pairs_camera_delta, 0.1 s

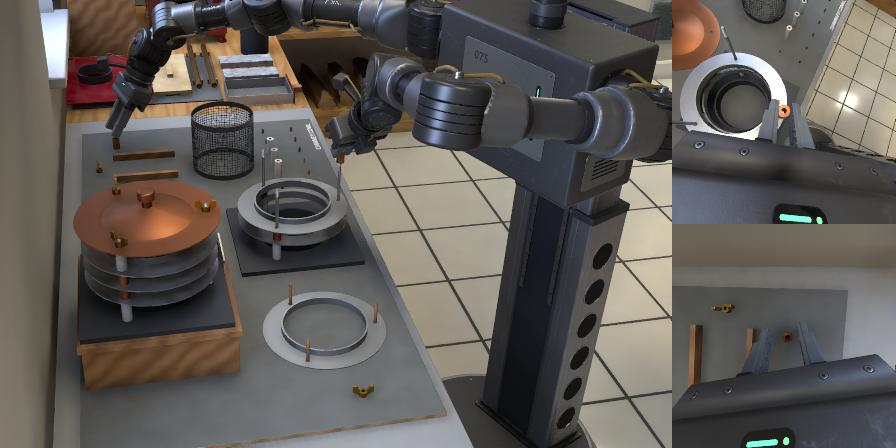R -515 -223 2130, -47 85 25, -47 -48 74, 34. L 11 -144 1772, -33 34 88, 88 -22 41, 14. Base. Camera 1019, 3 -85 -53

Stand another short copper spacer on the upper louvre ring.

R: position x=+0 y=+0 z=-1 | L: position x=-1 y=+1 z=+2 rotation rx=+0.1 ry=-0.1 rz=+0.1 grip=-14 | base forward=+0 left=+0 turn_left=+0.0
